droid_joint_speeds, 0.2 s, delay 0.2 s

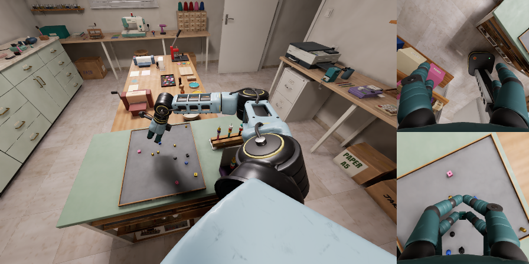R joints 57 69 -66 102 -107 62 -80, 535 -319 110, 36 14 -92, 38 -92 1, 0, tips 19 -7 130, 19 7 130, -19 12 131, -19 -14 131. L joints 123 71 -96 109 -71 110 -49, 402 318 359, 0 0 -100, 0 -100 0, 112, tips 19 66 131, 19 -66 131, -19 -66 131, -19 66 131. Torso joints 739. Base. Head -54 46. Camera 100 -66 621, 40 -57 -72, -81 -58 0

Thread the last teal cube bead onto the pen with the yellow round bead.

[-0.11, 0.98, 0.00, 0.58, 0.06, -0.18, 0.83, 1.00, 0.000, 0.000, 0.000, 0.000, 0.000, 0.000, 0.000, 0.000, 0.000, 0.000, 0.000, 0.000, 0.00, 0.00, 0.00, -0.01, 0.00, 0.00, 0.00, 0.00, 0.000, 0.000, 0.000, 0.000, 0.000, 0.000, 0.000, 0.000, 0.000, 0.000, 0.000, 0.000, 0.000, 0.000, 0.000, 0.00, 0.00, 0.00]
